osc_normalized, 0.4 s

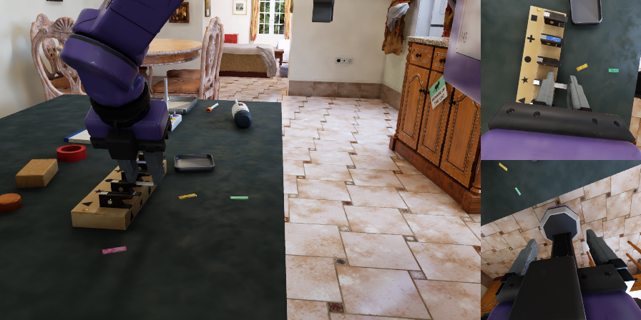R 353 -62 281, 0 0 -100, 0 -100 0, 94. L 581 169 58, 6 -49 -87, -99 -14 0, 27. Camera 318 694 284, 21 -92 -34, -97 -23 2

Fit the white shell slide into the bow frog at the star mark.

[0.000, 0.000, 0.000, 0.000, 0.000, 0.000, -1.00, 0.059, 0.010, 0.000, 0.000, 0.000, 0.000, 0.47]
